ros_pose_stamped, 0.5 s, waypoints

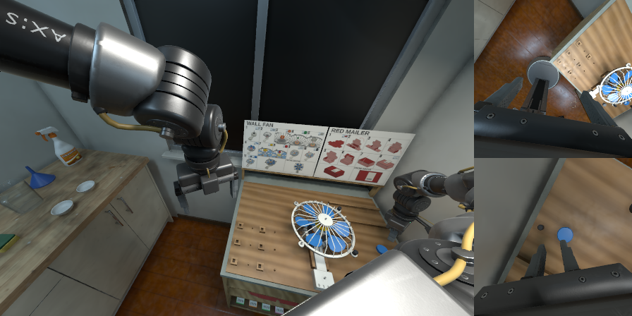R 174 -776 946, -24 -4 -97, -16 99 0, 28. L 382 -62 1302, 0 0 -100, 0 -100 0, 110. Base. Head -22 39. Camera 130 -33 1637, 72 -29 -63, -37 -93 0
right_pose: {position: {x: 0.1741, y: -0.7761, z: 0.9463}, orientation: {x: 0.081, y: -0.989, z: 0.011, w: 0.124}}
right_gripper: {position: 0.0278}
left_pose: {position: {x: 0.3819, y: -0.0617, z: 1.3023}, orientation: {x: 1.000, y: 0.000, z: 0.000, w: 0.000}}
left_gripper: {position: 0.1100}
base: {forward: 0.0000, left: 0.0000, turn_left: 0.000}
head: {pan: -0.381, tilt: 0.680}

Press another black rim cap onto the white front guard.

right_pose: {position: {x: 0.1340, y: -0.8097, z: 0.9186}, orientation: {x: 0.233, y: -0.961, z: 0.035, w: 0.146}}
left_pose: {position: {x: 0.3819, y: -0.0613, z: 1.3022}, orientation: {x: 1.000, y: 0.000, z: 0.000, w: 0.000}}
